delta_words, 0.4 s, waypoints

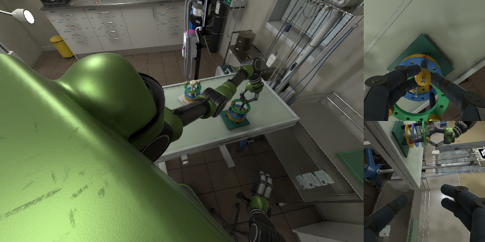R 339 615 103, 46 17 87, 8 -99 15, 49, tips 0 -34 145, 12 33 146, -12 33 146. L 423 645 592, -1 100 1, 84 1 -55, 14, tips 0 17 145, 12 -14 146, -12 -15 146. Base. Head 52 57. Camera 812, 0 84 55, 100 0 0

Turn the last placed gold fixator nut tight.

R right 0t500500500i500500500m500500500 L left 1 up 1 near 1 tipnear 1 cw 8 open 8t500505500i500493501m500497500 B500500500
